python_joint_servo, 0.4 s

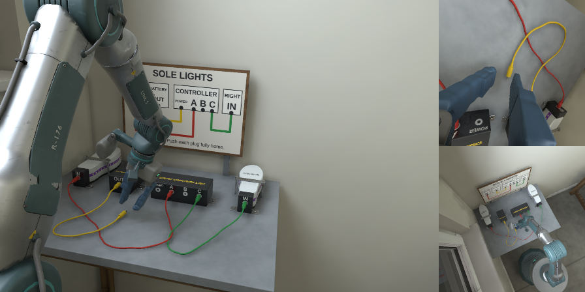R joints 5 28 110 31 44 -18, 551 48 60, 5 35 -93, 15 92 36, 30. Torso joints 133. Base. Camera -212 -285 521, 94 9 -34, 12 -99 6
arm.servo_j([0.079, 0.496, 1.918, 0.538, 0.774, -0.318])
arm.gripper.move(0.030)
torso.move(0.133)
base.move(0.000, 0.000, 0.000)

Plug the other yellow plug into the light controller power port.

arm.servo_j([0.055, 0.523, 1.953, 0.579, 0.712, -0.340])
arm.gripper.move(0.019)
